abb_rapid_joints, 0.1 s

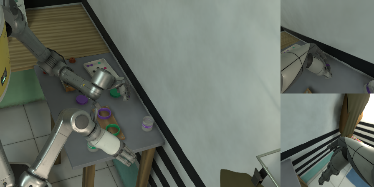R joints 17 37 -26 136 9 -97 94, 570 -242 1014, 32 38 -87, 77 -64 0, 104, tips 9 -10 133, 25 112 135, 7 113 135, -11 113 131. L joints 23 19 -41 102 -16 -103 126, 632 196 871, 46 -13 -88, -25 -97 2, 1, tips 18 -38 123, 19 -63 124, 7 -48 70, -11 -45 61. Torso joints 788. Camera 454 -1177 2162, 12 73 -67, 99 -6 12
T_ROB_R: MoveAbsJ [17.0,36.9,-26.1,135.9,8.9,-96.9,94.4], vmax, fine, tool0;
T_ROB_R: g_MoveTo 103.7;
T_ROB_R: Set_thumb [8.8,-10.0,133.1];
T_ROB_R: Set_index [24.9,112.3,134.9];
T_ROB_R: Set_middle [6.5,112.7,135.3];
T_ROB_R: Set_ring [-11.4,113.1,131.3];
T_ROB_L: MoveAbsJ [23.1,18.8,-41.3,101.7,-15.8,-103.0,125.8], vmax, fine, tool0;
T_ROB_L: g_MoveTo 1.3;
T_ROB_L: Set_thumb [17.6,-38.2,122.8];
T_ROB_L: Set_index [19.1,-63.1,124.1];
T_ROB_L: Set_middle [6.8,-48.4,69.9];
T_ROB_L: Set_ring [-10.9,-45.4,61.4];
Set_torso [787.7];

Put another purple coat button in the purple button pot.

T_ROB_R: MoveAbsJ [17.0,37.0,-26.0,135.9,8.9,-96.9,94.4], vmax, fine, tool0;
T_ROB_L: MoveAbsJ [26.9,16.3,-43.7,96.3,-15.5,-98.4,126.3], vmax, fine, tool0;
T_ROB_L: g_MoveTo 0.0;
T_ROB_L: Set_thumb [18.6,-44.6,120.5];
T_ROB_L: Set_index [19.8,-57.2,121.1];
T_ROB_L: Set_middle [6.9,-48.5,69.9];
T_ROB_L: Set_ring [-10.9,-45.4,61.3];
